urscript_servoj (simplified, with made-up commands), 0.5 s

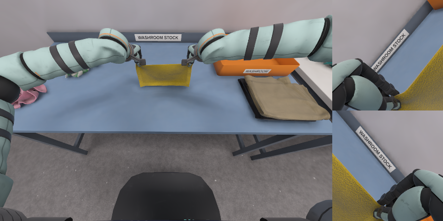R joints 112 57 -99 101 65 -61 102, 644 -107 952, 26 3 -97, 96 12 26, 0, tips 14 30 105, 18 43 106, 3 43 106. L joints 89 57 -67 102 65 -77 90, 644 124 953, 26 -3 -97, -96 12 -26, 0, tips 12 -30 105, 18 -42 105, 2 -43 106. Torso joints 174. Base. Head 0 46. Camera 184 0 1274, 52 0 -85, 0 -100 0
right: servoj([1.9579, 0.9880, -1.7275, 1.7713, 1.1329, -1.0667, 1.7777])
right: rq_move(255)
right: set_thumb([0.014, 0.030, 0.105])
right: set_index([0.018, 0.043, 0.106])
right: set_middle([0.003, 0.043, 0.106])
left: servoj([1.5459, 0.9956, -1.1728, 1.7853, 1.1332, -1.3408, 1.5621])
left: rq_move(255)
left: set_thumb([0.012, -0.030, 0.105])
left: set_index([0.018, -0.042, 0.105])
left: set_middle([0.002, -0.043, 0.106])
set_torso([0.174])
set_base([0.000, 0.000, 0.0000])
set_head([0.0013, 0.7985])

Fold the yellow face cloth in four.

right: servoj([1.9809, 1.0264, -1.7290, 1.8746, 1.1858, -1.1326, 1.8187])
right: set_thumb([0.018, 0.069, 0.081])
right: set_index([0.014, 0.016, 0.090])
right: set_middle([0.005, 0.028, 0.097])
left: servoj([1.5476, 1.0360, -1.1721, 1.8886, 1.1952, -1.4171, 1.6268])
left: set_thumb([0.019, -0.071, 0.080])
left: set_index([0.014, -0.014, 0.088])
left: set_middle([0.005, -0.028, 0.097])
